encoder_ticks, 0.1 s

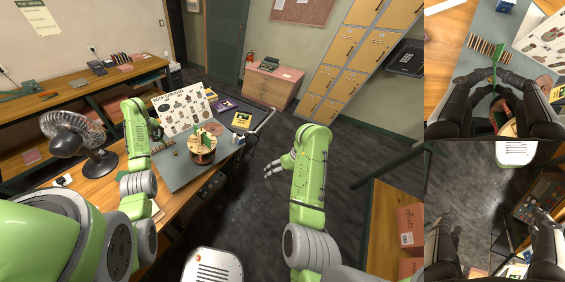R joints 7 -25 96 45 109 160 12, 468 -246 216, 0 0 -100, 0 100 0, 126, tips 18 -74 147, 18 74 147, -18 74 147, -18 -74 147. L joints 25 12 56 51 141 128 -87, 602 412 215, 30 2 -95, 91 -31 28, 0, tips 19 8 146, 18 -7 146, -18 -8 146, -18 7 146. Torso joints 847. Base. Head 10 48. Camera 111 15 791, 66 12 -75, 17 -98 0
2132,1768,3144,2564,3293,3868,2186,126,18,-74,147,18,74,147,-18,74,147,-18,-74,147,2335,2189,2681,2629,3651,3506,1061,0,19,8,146,18,-7,146,-18,-8,146,-18,7,146,847,0,0,2048,2162,2595

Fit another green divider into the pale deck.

2131,1774,3134,2566,3296,3865,2189,126,18,-74,147,18,74,147,-18,74,147,-18,-74,147,2265,2132,2747,2692,3537,3583,1264,0,19,-2,141,18,9,138,-18,7,139,-18,-9,138,848,0,0,2048,2161,2595
